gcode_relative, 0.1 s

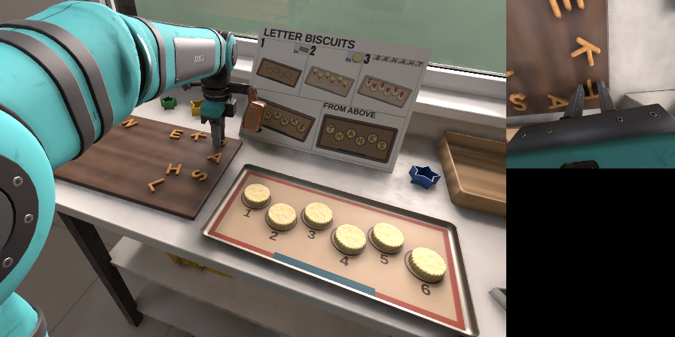R 758 99 29, 0 0 -100, 99 11 0, 25. Camera 204 -164 448, 73 21 -65, 32 -95 4

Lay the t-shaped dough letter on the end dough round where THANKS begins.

G91 G1 X0.0 Y0.0 Z0.0 A0.0 B0.0 C0.0 S6.3
